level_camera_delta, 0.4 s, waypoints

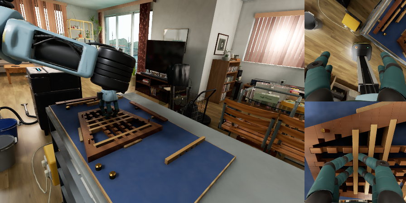R -182 333 654, 1 100 -1, 68 -1 -73, 6, tips 19 -10 130, 19 12 130, -19 12 130, -19 -10 130. L -645 64 742, 0 100 0, 97 0 -25, 112, tips 19 66 131, 19 -66 131, -19 -66 131, -19 66 131. Base. Camera 372, 3 35 94, 100 -8 0

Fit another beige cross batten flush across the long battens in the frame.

R500503500500500500494t500504498i500493497m500493497r500507497 L500500500500500500500 B500500500
